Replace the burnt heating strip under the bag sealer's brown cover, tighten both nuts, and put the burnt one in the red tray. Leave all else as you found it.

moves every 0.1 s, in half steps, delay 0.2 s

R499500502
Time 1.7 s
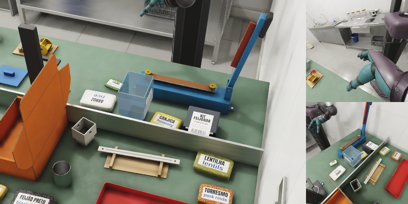C545 R497747639425566506509501600096t515488623i521606624m504606625r487607622l472604602e554636641

hold
Ri501500500r500489501l500498501
Ri502500500m501500500r500458494l502476507
Ri502500500m502500500r502437467l506446496
Rm502500500r503450448l507439468
Rr502477457l505462455
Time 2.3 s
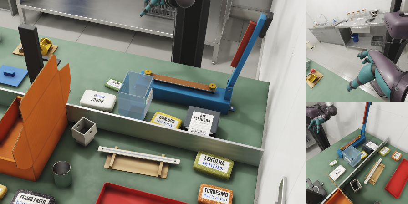C545 R497747639425566506509501600096t515488623i523605624m505606625r488562613l474576609e554636641

Rl501489465
Rl500500486
Rr500500498l500502495
Rr500500498l500501497
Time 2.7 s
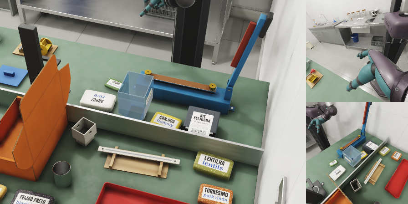C545 R497747639425566506509501600096t515488623i523606624m506606625r490539570l478538563e554636641

R495500497499496497500r500500498
R489502491499490497500r500500498
R480506479500480493500l501500499e486500503
R472512467501470491500e476500503
R464516454502460487500r500501499e468500505
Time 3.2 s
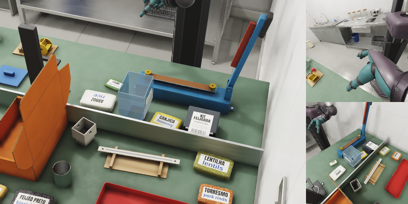C545 R495747637425567503505501600096t515488623i523606624m506606625r490539568l478539560e554636641

R458518440503452485500e462498506
R455520427502442482500r500501499e458498508
R457522413503432481500e453498512
R460524401505422479500e448498516
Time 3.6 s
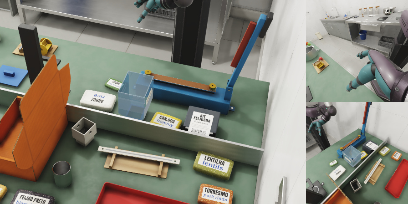C545 R490750628432572488483500598096t515488623i523606624m506606625r490540567l479539560e548636642

R468522389507414478500e443498520
R477518381509406480500e440496525
R488514374509400482500e438496528
R501508373510394485500e434496533
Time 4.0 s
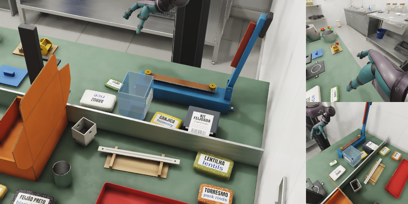C545 R485754612450580465444501583096t515488623i523606624m506606625r490540566l479539560e540636644

R515502373511388488500e434496537
R528494379513384492500e433494542
R539486389514382497500e435494546
R548478400512380503500e438496550
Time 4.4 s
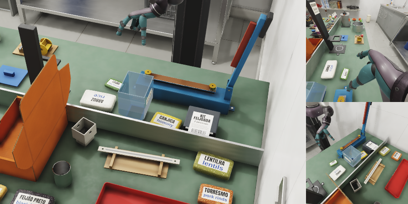C545 R487755592481585451409503541096t515488623i523606624m506606625r490540566l479539560e530635649

R552472415512380511500e438496552
R557466430512382518500e442496555
R556464449512386522500e445496557
R555462465511390527500e449496557
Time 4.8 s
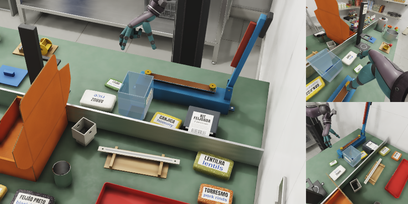C545 R495752577508589454402499481096t515488623i523606624m506606625r490540566l479539560e521635657

R549462480510394531500e454498558
R541464494510400536500e457498558
R531468504510408538500e460498555
R523472513510418538500
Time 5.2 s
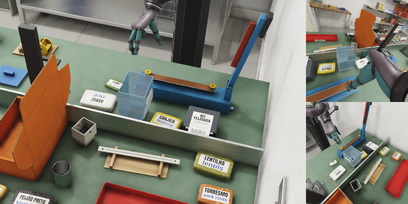C545 R503747573517593468428489431096t515488623i523606624m506606625r490540566l479539560e515634665

R515474517509426537500
R510478521508436534500
R505482521508446532500
R501486520505456528500
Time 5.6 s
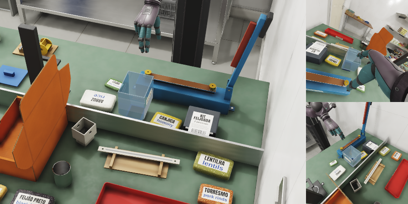C545 R506744575509597478465483408096t515488623i523606624m506606625r490540566l479539560e510634672

R499488516504464522500
R497490515503474517500
hold
R500496507501492506500
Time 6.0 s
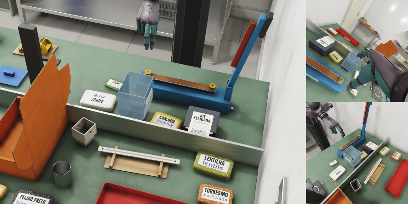C545 R505742577500598482487482402096t515488623i523606624m506606625r490540566l479539560e508633676

hold
hold
hold
hold
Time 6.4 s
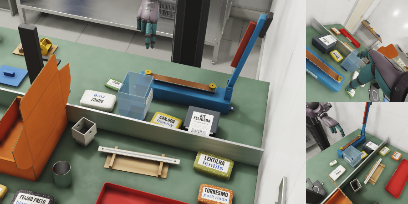C545 R505741578498598483491483402096t515488623i523606624m506606625r490540566l479539560e508633677

hold
R501498503
R502498504
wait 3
R501498503
R501504503
R501516503e499518502
R501536503e499536502
R501554503e498554499
R501566503e495564497
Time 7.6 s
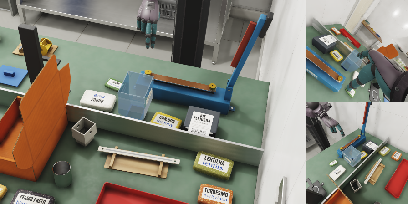C545 R505743578498598483491482402096t515488623i523606624m506606625r490540566l479539560e508635677

R501568503e495566497
R501566503e497564498
R502560501e500562500
R502560501e500562500
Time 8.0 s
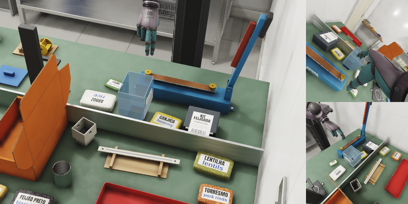C545 R505752578498598483491482402096t515488623i523606624m506606625r490540566l479539560e507645677

R502554501e503558502
R501544503e508552506
hold
hold
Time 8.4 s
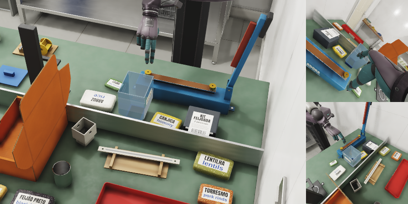C545 R505762578498598483491483402096t515488623i523606624m506606625r490540566l479539560e507654677

hold
hold
Rt500501500i500499500m500499500
R502502501501508498500t500512501i500485501m500488500
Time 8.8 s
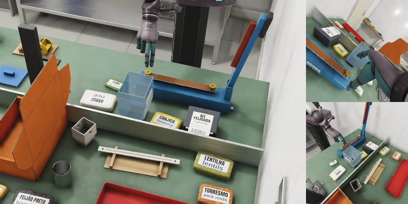C545 R505764578498598483491482402096t515488623i523606624m506606625r490540566l479539560e508656677

R502506501501516498500
R502508501502530497500t500514501i501487500m500488500
R502512501502540497500t500511500i501489500m500488500
R500512500502546497500t500512500i500488500m500488500
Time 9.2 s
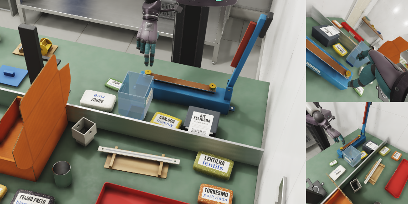C545 R505765578498599483485483403077t515500624i523590625m506594625r490540566l479539560e512654675

R500510500502550497500t500512500i500488500m500488500
R497510501502552497500t500511500i500490500m500488500
R497510501502554497500t500510500i500495500m500490500
R497510501504554498500t500502500i500497500m500495500
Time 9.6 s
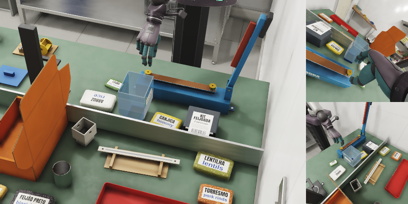C545 R505767578497599485461485409047t515515625i524576625m506579625r490540566l479539560e526650665

R497510501504554498500t500503500m500497500
R497510501504554498500i500497500m500498500
R498510499501552498500t501513498i499493499m500493498r500500498l500500498e663532426
R498506499501544498500t500505499i500497499m500498499r500500499l500499500e642536439
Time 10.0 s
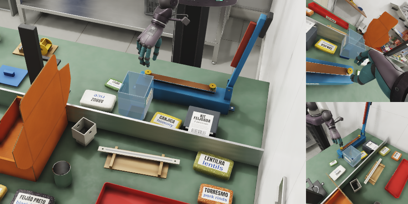C545 R504769578495599489437489424038t515520625i524572625m506572625r490540566l479539560e546650654

R499500497500534500500t500499500i500502500m500502500e611534454
R499500497500528500500r500500501l500500501e561522474
R499504497500524500500
R498508499501528498500e472500498
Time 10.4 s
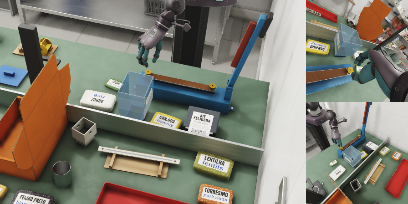C545 R504770578494599491422489438033t515523624i524571625m506572625r490540566l479539559e565655646

R497510501502536497500e452498499
R497512501501544496500e453502495
R497512501502550494500e465510488
R499514502503552495500e475516480
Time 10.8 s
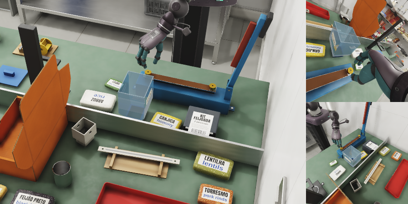C545 R504771577493599492413490452035t515522624i524572625m506572625r490540566l479539560e560655645

R497514501503552495500e482522476
R497514501503552495500
R497514501503552495500
R497514501503552495500
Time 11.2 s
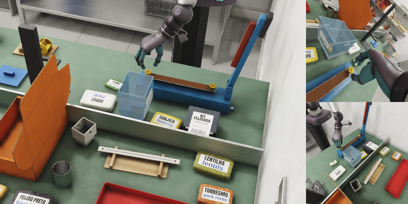C545 R503774577494600495403493477035t515522624i524572625m506573625r490540566l479539560e557658642

R498512499503554495500
R497514501503554495500
R497514501503554495500
R497516501502552497500
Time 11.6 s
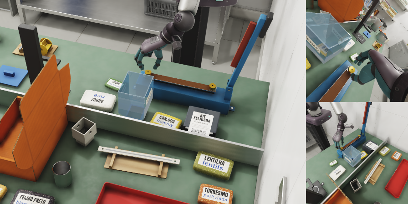C545 R503776577496600498400496505035t515522624i524572625m506573625r490540566l479539560e555662638

R497518501502550497500
R497522501502544497500
R499528502502534497500
R499528502501522498500
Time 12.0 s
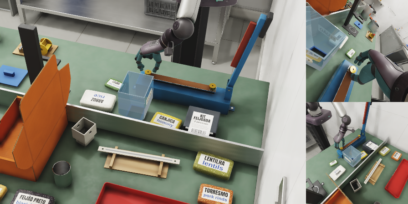C545 R503778577497600500405497531035t515522624i524572625m506573625r490540566l479539560e553668633

R499520502501512498500
hold
hold
hold
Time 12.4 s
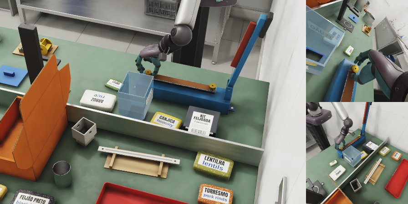C545 R503782577498600501408498540035t515522624i524572625m506573625r490540566l479539560e552671630

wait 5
Rt500505500i500496500m500496500
hold
Rt500505500i500496500m500496500
Rt500504500i500496500m500496500
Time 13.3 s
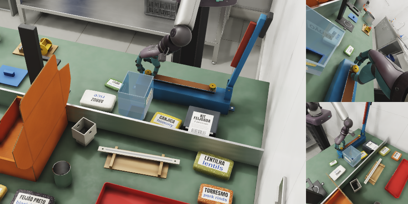C545 R503782577498600501408498540029t515525624i524569625m506570625r490540566l479539560e552672630

Rt500499500i500496500m500496500
Ri500496500m500496500
Ri500496500m500496500
Ri500495500m500496500
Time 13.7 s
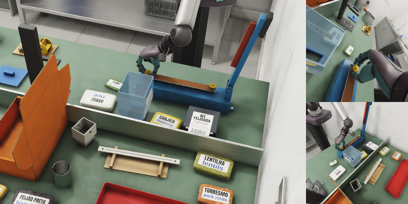C545 R503782577498600501408498540024t515525624i524564625m506564625r490540566l479539560e552672630

Ri500501500m500496500
Ri500501500m500498500
R500500500t500507499i499496499m500498499r500500499
Rt501512497i499493498m500496497r500500497l501500497
R500500500500488500500m500496498
R499498502500462500500t501511497i499494498m500495498r500500497
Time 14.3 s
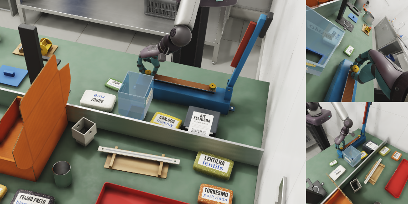C545 R503782577498600501408498540020t515527624i524562625m506562625r490540565l479539559e552672630

R499498502498428499500r500500497l501500497
R499498502498394499500
R499498502497370501500r500500497e504442551
R500496500499354502500r500500497l500500498
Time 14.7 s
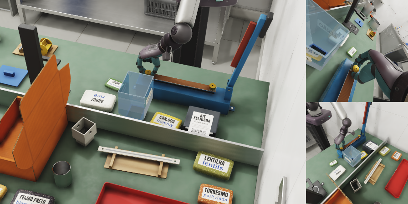C545 R502782577498600501401498513020t515527624i523562625m506561625r490540561l479539555e552667633

R502498501500360500500t501514497l500500498e517464533
R505498503500384500500t501517496i500495499m500496498r500501497l500501498
R504502508502410497500t502519495i499494498m500495498e569510486
R504500508501428498500l500501499e576526474
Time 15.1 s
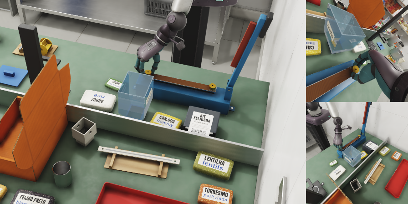C545 R502782576498600499417498445020t515526624i523561625m506560624r490540558l479540553e554661639

R502498504501436498500t501514496i499494498m500495498r500501499l500501499e558530471
R501498503498430499500t500514496i499491497m500493497
R499498502497406501500m500492497r499501499l500501499
R499498502497380501500i498490497r499502499
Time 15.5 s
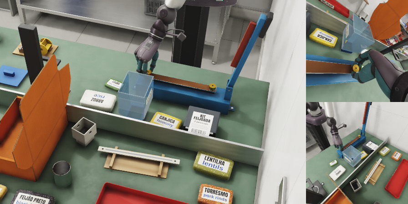C545 R503782577499600499442499418019t516529624i524563625m506562625r490541557l478541551e563664636

R499498502497360501500
R501498503498350499500
R501498503498348499500
R499498504499346497500
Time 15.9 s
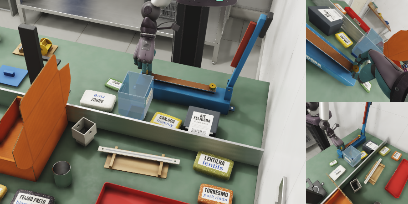C545 R503782576499600498504499400019t515528624i524562625m506562625r490543556l478542551e554669632

R499498504499346497500e410574469
R498498506501346498500t501516496i499493498
R498498506501346498500
R498498506501350498500e450592467
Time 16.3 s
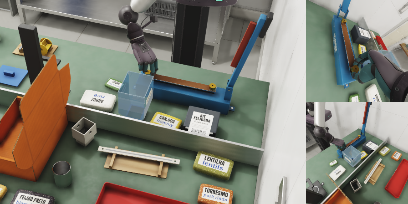C545 R503782576501600499575498433019t515527624i524562625m506561625r490543556l478542551e541678627

R498498506501366498500
R499498504501392498500
R499500504501430498500
hold
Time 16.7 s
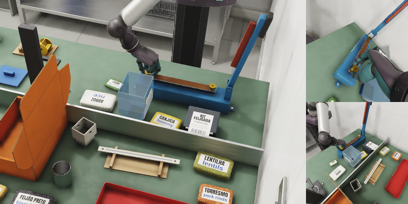C545 R503782576502600500600498500019t515528624i524562625m506562625r490543556l478542551e534691623

hold
hold
hold
R498498503500504500500t503513496m499493497
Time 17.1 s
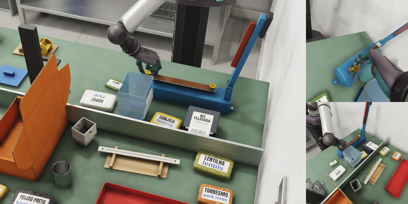C545 R503782577502600501599498517019t514528624i524562625m506562625r490543556l478542551e533694622

R498498503499510502500t501506499i499497499m500497499
R499498502499532502500t500499500i500501500m500501500
R501498503499558502500t500497500i500503500m501502500e511468509
R501500503500592500500t500495500i500504500m500504500
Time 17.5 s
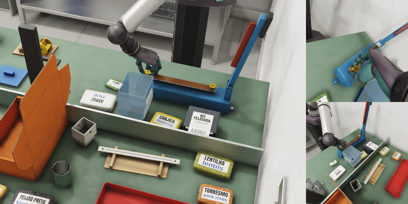C545 R503782577502600500599498513021t514528624i524563625m506563625r490543556l478542551e533693622

R502500501500620500500e530432523
R502498501500638500500t500499500
R502496501500646500500t501501500i500502500m500502500r500499502l500499502e554416531
R501496503500650500500i500502500r500499504l500499503
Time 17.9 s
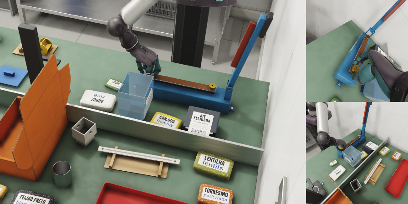C545 R503782576502600499592498461029t514523624i524567625m506567625r490543556l478542551e537684625

R499498504500650500500r501497505l501497504e577426532
R499498504500650500500r500499506l501499505
R498498506500650500500
R501498506500650500500r500500503l500500503e602454528
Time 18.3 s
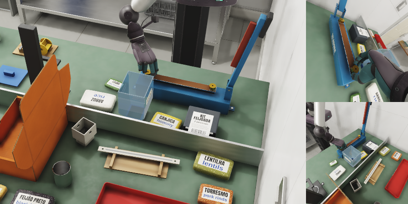C545 R503782576501600499539498408029t515524624i524569625m506569625r490540561l479539555e547672630

R501498506502646501500r500500502
R503500507502628501500
R501498506501608503500r500500501
R501500506501590503500l501500501
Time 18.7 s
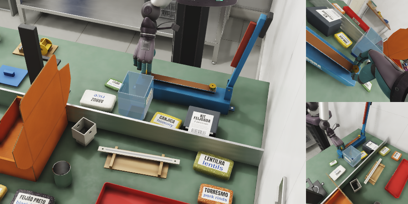C545 R503782576500600499465499406029t515525624i524569625m506569625r490540565l478539558e561666634

R500498500499584502500r500500501e446464534
R498496496498596503500
R497494498499612502500
R499496502502628501500
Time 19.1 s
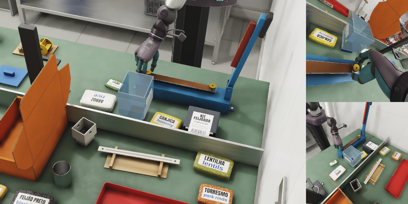C545 R503782576499600498426498433029t515525624i524569625m506569625r490540566l479539559e558662638

R503498507503638499500
R506500506503644499500e493558449
R507502504501646498500t501502500e486570442
R507502504501634498500e464572447
